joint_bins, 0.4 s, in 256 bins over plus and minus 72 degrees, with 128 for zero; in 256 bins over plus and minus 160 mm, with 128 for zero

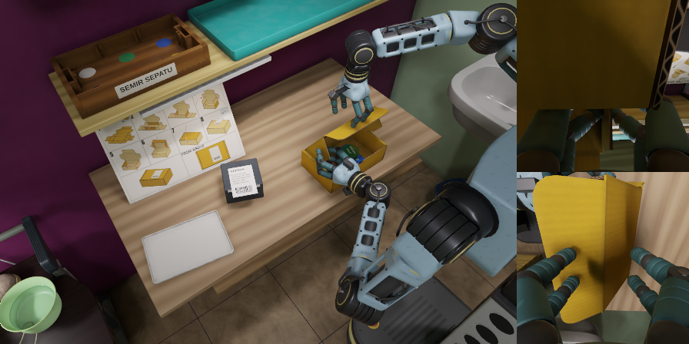R joints 116 3 -114 69 122 -80 57, 508 18 996, 0 0 -100, 100 2 0, 57, tips 19 -36 131, 19 38 131, -19 38 131, -19 -37 131. L joints 5 28 -52 114 -62 -59 -6, 512 109 877, 100 4 -7, -4 100 -2, 0, tips 18 11 129, 19 -2 130, -19 -3 130, -19 9 130. Torso joints 658. Base. Camera -45 689 1786, 53 -33 -78, -58 -81 -5

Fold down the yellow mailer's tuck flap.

124 127 123 130 126 135 129 142 128 126 128 128 128 128 128 128 128 128 127 128 128 128 128 128 128 128 128 0 128 128 129 128 128 127 128 128 128 128 128 128 128 128 128 128
